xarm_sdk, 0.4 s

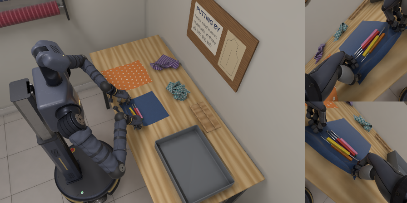R 419 -95 15, -1 -1 -100, 98 22 -2, 0, tips 16 42 126, 22 52 126, 7 49 126, -12 47 122, -28 49 110. L 408 108 15, 0 0 -100, -98 18 0, 20, tips 15 -31 124, 21 -65 125, 4 -67 125, -13 -65 121, -27 -67 109. Base. Camera 181 -938 1414, 24 56 -79, 92 -38 1
right.set_servo_cartesian([418.9, -94.9, 15.3, -179.1, 0.2, 102.8])
right.set_gripper_position(0)
right.move_thumb(16.5, 42.0, 125.7)
right.move_index(22.2, 51.8, 126.1)
right.move_middle(7.4, 48.7, 125.8)
right.move_ring(-12.3, 46.6, 122.0)
right.move_little(-27.7, 49.5, 109.6)
left.set_servo_cartesian([408.2, 108.3, 14.7, -179.9, 0.0, -100.1])
left.set_gripper_position(179)
left.move_thumb(15.4, -31.0, 123.5)
left.move_index(20.6, -65.2, 124.8)
left.move_middle(4.0, -67.3, 124.7)
left.move_ring(-12.6, -65.2, 121.4)
left.move_little(-27.5, -66.8, 109.2)
base.move(0.0, 0.0, 0.0)

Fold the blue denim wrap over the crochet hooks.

right.set_servo_cartesian([419.0, -95.1, 10.1, -178.8, 0.1, 102.8])
right.move_thumb(19.7, 82.5, 104.6)
right.move_index(18.6, 29.4, 115.2)
right.move_middle(5.1, 37.7, 119.6)
right.move_ring(-12.3, 47.1, 122.0)
right.move_little(-27.6, 49.4, 109.6)
left.set_servo_cartesian([410.1, 108.5, 13.7, -180.0, 0.0, -100.1])
left.set_gripper_position(0)
left.move_thumb(17.4, -55.0, 114.5)
left.move_index(20.6, -53.5, 120.9)
left.move_middle(4.0, -61.3, 122.6)
left.move_ring(-12.6, -62.3, 121.4)
left.move_little(-27.5, -64.1, 109.2)
